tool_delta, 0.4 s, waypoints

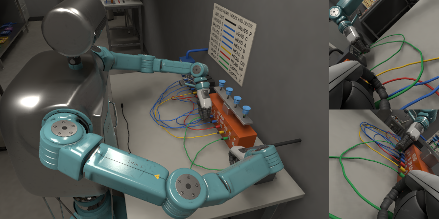R 258 681 546, -2 100 8, -13 -9 99, 0, tips 17 38 105, 19 52 108, 6 44 63. L 177 661 815, 1 100 -5, -29 6 96, 0, tips 17 -38 105, 20 -53 108, 6 -45 63. Base. Camera 716, 0 60 80, 100 0 0

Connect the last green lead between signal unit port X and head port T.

R497502502509503498500t501512494i503489492m500500500 L501500500500500500501t502488494i501511493m500500500 B500500500
